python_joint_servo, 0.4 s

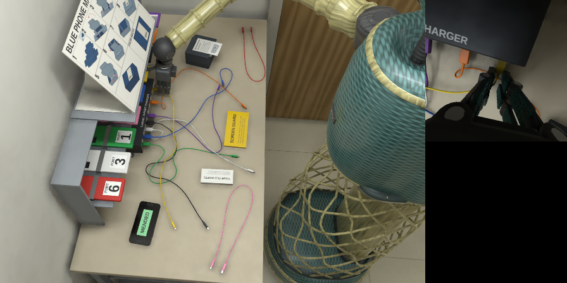R joints 79 55 79 93 -102 -66 44, 779 -365 39, 10 0 -99, -4 -100 0, 15. Torso joints 813. Base. Camera 530 728 1396, 2 -52 -85, -100 -4 0
arm.servo_j([1.372, 0.960, 1.375, 1.627, -1.785, -1.147, 0.769])
arm.gripper.move(0.015)
torso.move(0.813)
base.move(0.000, 0.000, 0.000)

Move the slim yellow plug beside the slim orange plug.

arm.servo_j([1.373, 0.961, 1.375, 1.628, -1.784, -1.147, 0.769])
arm.gripper.move(0.030)
